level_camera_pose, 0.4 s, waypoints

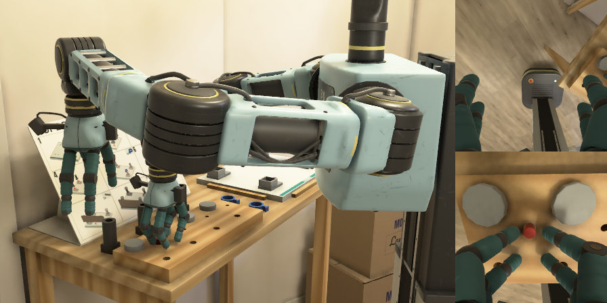R -135 493 1068, 0 100 -1, 55 0 84, 24, tips 18 -20 131, 19 20 131, -19 20 131, -19 -19 131. L -227 304 835, 0 100 0, 6 0 100, 112, tips 19 66 131, 19 -66 131, -19 -66 131, -19 66 131. Base. Camera 512, 0 27 96, 100 0 0
R466623517500600499555500584024t500500500i500500500m500500500r500500500 L443576459500600500506500600112t500500500i500500500m500500500r500500500 B500500500

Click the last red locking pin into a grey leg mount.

R466624517500600499555500584022t500503500i500498500m500498500r500502500
